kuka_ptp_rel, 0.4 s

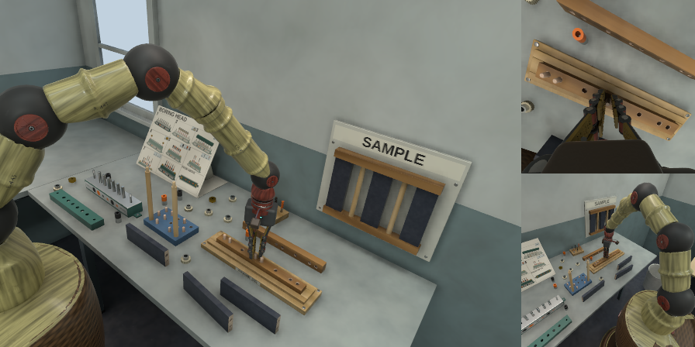R joints 34 34 27 79 0 40 -51, 561 -359 68, 0 0 -100, 28 -96 0, 13. Torso joints 250. Base. Camera -219 -688 812, 80 35 -48, 44 -89 9

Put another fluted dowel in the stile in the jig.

PTP_REL {A1 0.01, A2 -0.86, A3 -0.20, A4 0.39, A5 -0.01, A6 0.65, A7 0.00}
GRIP(24.1)
